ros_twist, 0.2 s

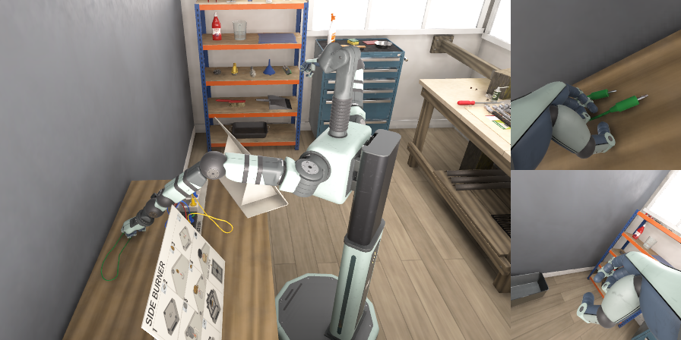R 490 -623 1181, 33 25 -91, 90 -37 22, 11, tips 15 23 91, 15 56 92, 5 37 62, -9 33 55. L 634 500 858, 26 -23 -94, -67 -74 0, 10, tips 15 -23 90, 14 -55 91, 5 -36 63, -9 -34 56. Base. Camera -336 1129 1839, 46 -70 -55, -84 -54 -1

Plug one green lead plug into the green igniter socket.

right_twist: {linear: {x: 0.002, y: -0.001, z: -0.002}, angular: {x: 0.00, y: 0.00, z: 0.00}}
right_gripper: {position: 0.011}
right_thumb: {thumb_x: 0.000, thumb_y: 0.000, thumb_z: 0.000}
right_index: {index_x: 0.000, index_y: 0.000, index_z: 0.000}
right_middle: {middle_x: 0.000, middle_y: 0.000, middle_z: 0.000}
right_ring: {ring_x: 0.000, ring_y: 0.000, ring_z: 0.000}
left_twist: {linear: {x: 0.000, y: 0.000, z: 0.000}, angular: {x: 0.00, y: 0.00, z: 0.00}}
left_gripper: {position: 0.010}
left_thumb: {thumb_x: 0.000, thumb_y: 0.000, thumb_z: 0.000}
left_index: {index_x: 0.000, index_y: 0.000, index_z: 0.000}
left_middle: {middle_x: 0.000, middle_y: 0.000, middle_z: 0.000}
left_ring: {ring_x: 0.000, ring_y: 0.000, ring_z: 0.000}
cmd_vel: {linear: {x: 0.000, y: 0.000}, angular: {z: 0.00}}
